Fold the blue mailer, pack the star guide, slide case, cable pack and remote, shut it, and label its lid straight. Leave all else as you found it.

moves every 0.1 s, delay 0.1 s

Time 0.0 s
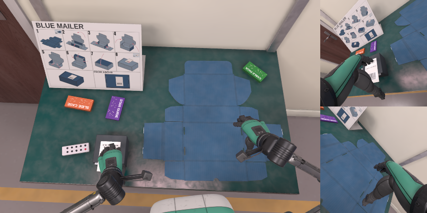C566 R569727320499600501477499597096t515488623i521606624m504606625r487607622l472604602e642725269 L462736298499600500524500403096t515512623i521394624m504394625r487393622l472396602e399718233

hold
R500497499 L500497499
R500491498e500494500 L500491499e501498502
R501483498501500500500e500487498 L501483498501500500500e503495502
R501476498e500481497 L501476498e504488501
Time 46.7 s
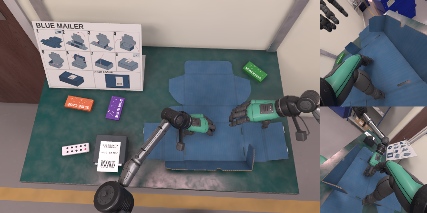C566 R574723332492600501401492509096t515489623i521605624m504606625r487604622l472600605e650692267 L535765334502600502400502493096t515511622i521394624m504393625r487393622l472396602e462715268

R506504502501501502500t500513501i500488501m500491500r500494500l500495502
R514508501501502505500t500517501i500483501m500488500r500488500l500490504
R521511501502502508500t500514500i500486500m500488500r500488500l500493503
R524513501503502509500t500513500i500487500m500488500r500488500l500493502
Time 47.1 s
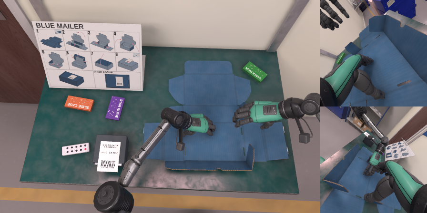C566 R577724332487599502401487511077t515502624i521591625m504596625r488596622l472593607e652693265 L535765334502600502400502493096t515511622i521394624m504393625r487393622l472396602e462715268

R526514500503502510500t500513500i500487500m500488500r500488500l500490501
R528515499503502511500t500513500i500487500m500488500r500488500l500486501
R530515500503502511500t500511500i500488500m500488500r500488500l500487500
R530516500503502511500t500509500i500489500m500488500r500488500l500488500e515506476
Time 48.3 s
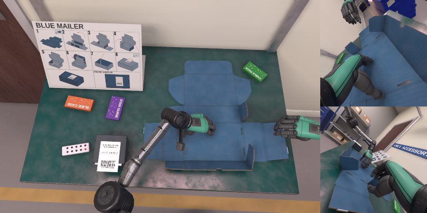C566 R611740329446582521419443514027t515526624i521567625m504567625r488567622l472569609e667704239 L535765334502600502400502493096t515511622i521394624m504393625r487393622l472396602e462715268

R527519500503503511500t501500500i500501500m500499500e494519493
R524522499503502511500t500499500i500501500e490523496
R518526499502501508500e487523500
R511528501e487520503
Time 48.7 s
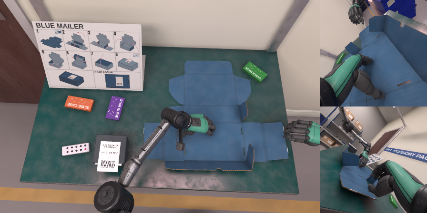C566 R621747328434571527430430513024t515528624i521566625m504566625r488567622l472569609e665711236 L535765334502600502400502493096t515511622i521394624m504393625r487393622l472396602e462715268

R503528502e487518504 Lm497497502
R499527502e487517504
R494520502e490512502
R489513502 Lm497497501
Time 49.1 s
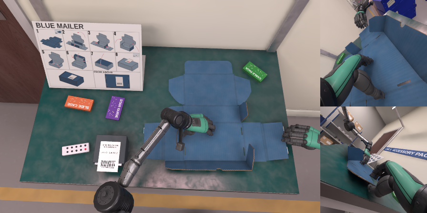C566 R622757328433570527431429513024t515527624i521566625m504566625r488567622l472569609e660719238 L535765334503600502400503493096t515511622i521394624m504394626r487393622l472396602e462715268

R488507503
R489505503 Lm497497500
R493503502
Rt500500501
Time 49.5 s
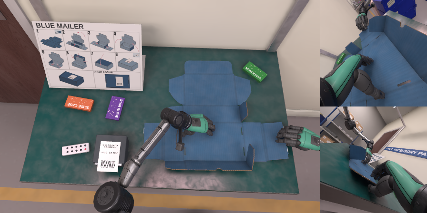C566 R618759329434570527431429512024t515527624i521566625m504566625r488567622l472569609e658721238 L535765334503600502400503493096t515511622i521394624m504394626r487393622l472396602e462715268

hold
Rm500498500r500498500l500498500
Rt501504500i500497500m500495500r500495500l500495500 Lm498497500
Rt501505500l500495500
Ri500496500m500495500r500495500l501495500
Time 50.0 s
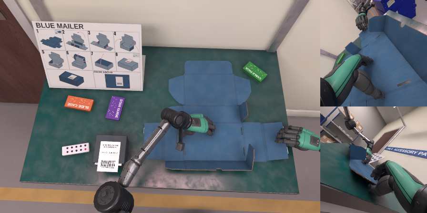C566 R617759328434570527430429513019t515530624i521565625m504563625r488564622l472566609e658722237 L535765334502600502400502493096t515511622i521394624m504393625r487393622l472396602e462715268

Rt500504500i500496500m500495500r500495500l501495500
R500501503t500504500m500495500r500495500l500495500
Rt500504500i500496500m500495500r500495500l500495500
Rt500504500i500496500m500495500r500495500l500495500
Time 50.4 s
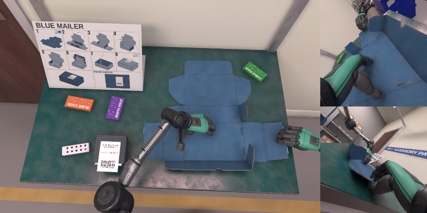C566 R617759328434570527431429513009t515535624i521561625m504557625r488558622l472560609e658722238 L535765334502600502400502493096t515511622i521394624m504393625r487393622l472396602e462715268

Rt500505500i500496500m500495500r500495500l500495500
Rt500499500i500496501m500500499r500495500l500495500
R500502502i500496500m500500499
Ri500495500r500500499
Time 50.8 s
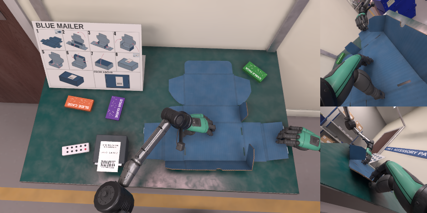C566 R617759328434570527431429512005t515536625i521557625m504555626r487554622l472555609e658722238 L535765334502600502400502493096t515511622i521394624m504393625r487393622l472396602e462715268

Rt500506499i500498499m500498500r500498499l500498500
Rt501515496i499495498m501496499
Rt502522492i499491496m501494498
Rt502522491i499489495m501493496r501496498 Lm498498501
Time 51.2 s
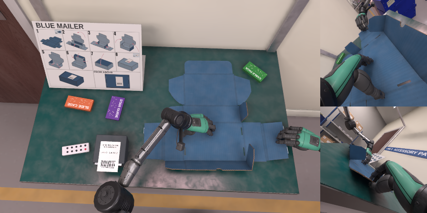C566 R617759328433570527431429512002t515538624i521555626m504555626r487553622l472552609e658722238 L535765334502600502400502493096t515511622i521394624m504393625r487393622l472396602e462715268

Rt502520492i499488495m500492496r501494498
hold
Rt502518493r501495498
Rr501494497
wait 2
R497490503498499499500 Lm498498502
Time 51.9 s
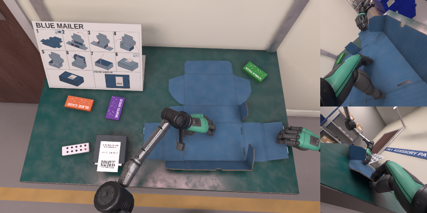C566 R617759328433569527431429512000t515540624i520554625m504555625r487553622l472552609e657722238 L535765334502600502400502493096t515511622i521394624m504393625r487393622l472396602e462715268

R492478503498498499500
R487470504499498499500
R484469504499498499500t503520492i500492496r501496498l501498499
R480470504498497495500i500493497
